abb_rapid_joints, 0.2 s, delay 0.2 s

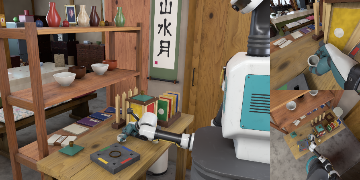R joints 8 8 88 -25 -52 98, 545 -349 35, 62 18 -77, 28 -96 0, 27, tips 15 17 124, 16 74 125, 6 45 63, -10 42 56, -22 42 51. Torso joints 378. Base. Camera 134 771 640, 28 -92 -27, -96 -30 1
MoveAbsJ [7.6,7.9,88.2,-25.4,-52.3,97.9], vmax, fine, tool0;
g_MoveTo 27.3;
Set_thumb [15.1,17.0,124.1];
Set_index [15.6,73.8,125.4];
Set_middle [6.1,44.8,62.8];
Set_ring [-9.9,42.0,55.8];
Set_little [-21.9,41.7,50.7];
Set_torso [377.7];
Set_base [0.0,0.0,0.0];

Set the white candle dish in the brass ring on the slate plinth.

MoveAbsJ [5.1,8.4,99.6,-10.9,-54.0,78.1], vmax, fine, tool0;
g_MoveTo 11.9;
Set_thumb [16.8,35.1,121.0];
Set_index [17.3,57.4,121.7];
Set_middle [6.1,44.8,62.7];
Set_ring [-10.8,43.6,55.2];
Set_little [-21.6,41.7,50.6];
Set_base [0.0,0.1,0.0];
